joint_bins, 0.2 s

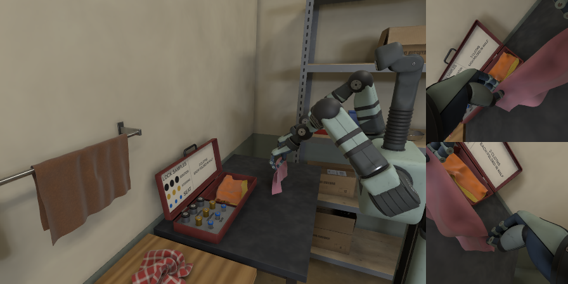R joints 166 -7 -23 127 -25 -5 -12, 463 -248 158, 1 0 -100, 100 10 1, 0, tips 13 28 104, 17 41 105, 4 40 105, -11 38 102. L joints 139 -10 71 98 70 -9 21, 451 -71 156, 1 0 -100, -100 -9 -1, 0, tips 14 -41 101, 18 -53 105, 4 -50 105, -11 -47 102. Torso joints 598. Base. Camera 247 1004 616, 42 -85 -30, -90 -44 -2

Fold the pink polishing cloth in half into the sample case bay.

128 129 127 128 128 128 127 0 128 128 128 128 128 128 128 128 128 128 128 128 128 127 128 127 128 128 128 2 128 128 128 128 128 128 128 128 128 128 128 128 128 128 139 129
